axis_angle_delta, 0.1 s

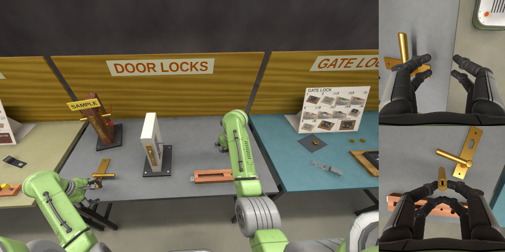R 572 -214 128, 22 -6 -97, 23 -97 11, 9, tips 18 -11 145, 18 14 145, -18 5 145, -18 -3 144. L 397 418 54, 23 -13 -97, -97 -4 -22, 42, tips 18 29 147, 18 -29 147, -18 -29 147, -18 29 147. Base. Head -3 45. Camera 121 -7 757, 70 -3 -71, -5 -100 0

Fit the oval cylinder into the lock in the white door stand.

right position: -0.4 0.1 0.3; rotation: -0.29 -0.96 0.00 0.4; gripper: 0.0; thumb: 0.0 3.8 -2.8; index: 0.0 -5.3 -4.7; middle: 0.0 -4.9 -5.0; ring: 0.0 4.7 -5.0
left position: -0.4 0.1 0.1; rotation: -0.19 -0.98 -0.02 0.2; gripper: 4.2; thumb: 0.0 0.0 0.0; index: 0.0 0.0 0.0; middle: 0.0 0.0 0.0; ring: 0.0 0.0 0.0
base: 0.7 -0.3 -0.1
